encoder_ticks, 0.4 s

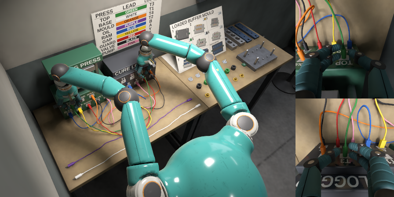R joints 128 47 -81 58 101 -95 -54, 653 -135 120, 2 1 -100, -8 100 1, 17, tips 0 -18 145, 12 16 146, -12 16 146. L joints 144 7 121 63 68 87 49, 649 282 121, 3 1 -100, 9 100 1, 17, tips 0 18 145, 12 -16 147, -12 -16 147. Torso joints 341. Base. Camera -78 385 1025, 50 -38 -78, -56 -83 5
3504,2579,1128,2712,3197,970,1431,17,0,-18,145,12,16,146,-12,16,146,3691,2130,3428,2768,2826,3037,2604,17,0,18,145,12,-16,147,-12,-16,147,341,0,0,2048

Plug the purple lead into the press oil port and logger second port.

3513,2689,1121,2888,3227,972,1673,17,0,-19,145,12,16,146,-12,16,146,3731,2094,3413,2904,2816,3031,2683,17,0,18,145,12,-17,147,-12,-16,147,343,0,0,2048
